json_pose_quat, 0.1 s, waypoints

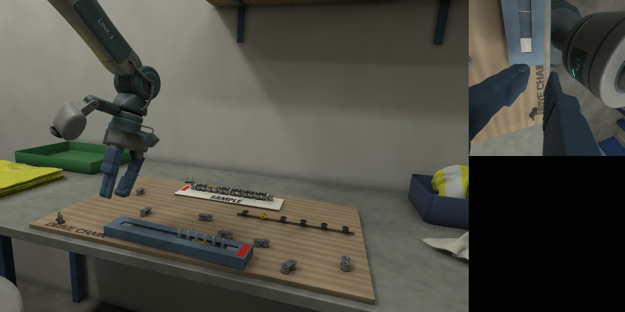R 355 -132 107, -31 15 -94, -83 43 34, 24. Base. Camera -247 -481 345, 97 13 -22, 14 -99 5
{"arm": {"position": [0.355, -0.132, 0.107], "rotation": [0.096, 0.513, -0.841, -0.145], "gripper": 0.024}, "base": [0.000, 0.000, 0.000]}

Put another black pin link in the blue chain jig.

{"arm": {"position": [0.374, -0.029, 0.090], "rotation": [0.079, 0.444, -0.879, -0.153]}, "base": [0.000, 0.001, 0.000]}
